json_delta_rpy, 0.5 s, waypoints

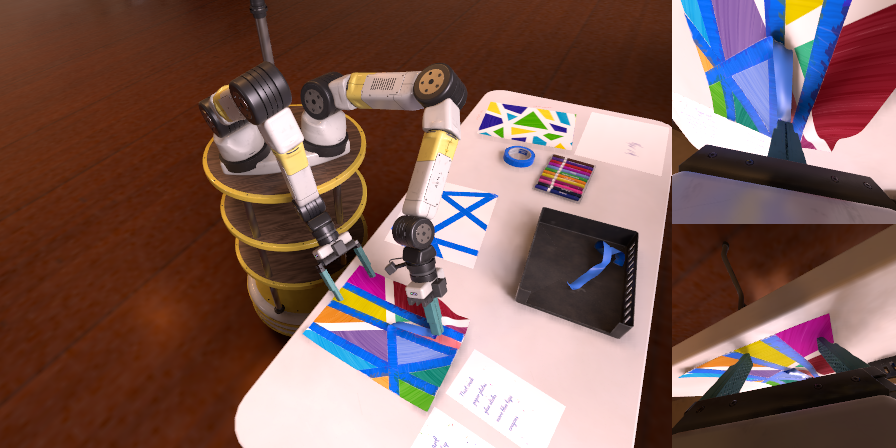R 561 124 18, 63 33 -70, -47 88 0, 110. L 756 287 40, 51 12 -85, -61 75 -26, 1. Camera 1220 3 929, -71 9 -70, 19 98 -7

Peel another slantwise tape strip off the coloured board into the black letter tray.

{"right": {"position": {"x": 47.6, "y": 6.9, "z": 73.6}, "rotation": {"roll": -5.0, "pitch": 5.1, "yaw": 11.9}}, "left": {"position": {"x": -0.2, "y": 0.5, "z": 0.2}, "grip": 0.00}}
